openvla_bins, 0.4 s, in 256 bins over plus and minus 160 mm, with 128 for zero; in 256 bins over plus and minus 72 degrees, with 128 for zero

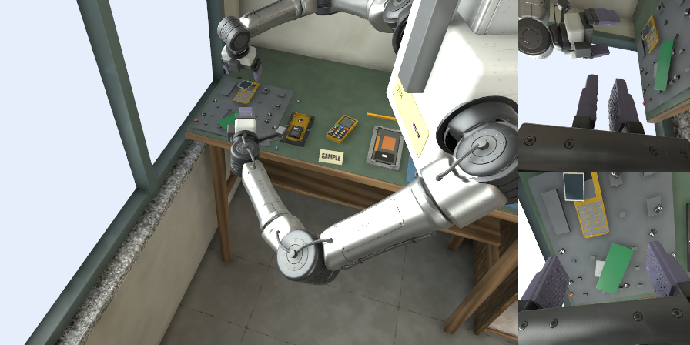R -49 -328 1332, 13 38 91, 92 30 -25, 91. L -36 -161 1159, -1 -73 68, -1 68 73, 16. Base. Camera 1787, 1 -67 -74

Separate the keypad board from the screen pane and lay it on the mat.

130 174 151 109 140 158 165 128 128 128 128 128 128 45 128 128 128
